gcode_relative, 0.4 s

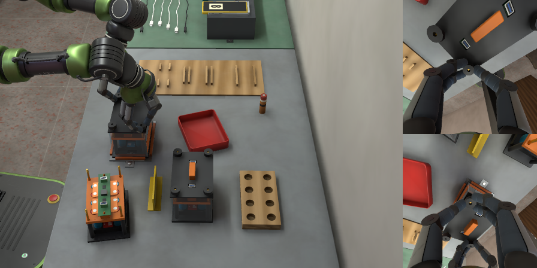R 649 -130 120, -2 -1 -100, -70 -72 2, 10, tips 0 -15 144, 12 12 146, -12 12 146. L 554 -27 117, 1 1 -100, -56 -83 -1, 10, tips 0 14 144, 12 -12 146, -12 -13 146. Base. Camera 983 -1060 1004, -14 71 -69, 98 19 0

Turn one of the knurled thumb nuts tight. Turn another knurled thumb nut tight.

T1 G91 G1 X-0.7 Y0.0 Z0.0 A0.1 B0.2 C19.4 S17.5
T1 M100 (thumb) 0.0 -14.7 3.3
T1 M100 (index) 0.0 12.0 2.3
T1 M100 (middle) 0.0 12.0 2.3
T2 G91 G1 X0.1 Y-0.5 Z-0.1 A0.1 B0.0 C19.4 S17.6
T2 M100 (thumb) 0.0 14.9 4.5
T2 M100 (index) 0.0 -13.0 3.5
T2 M100 (middle) 0.0 -12.4 3.4
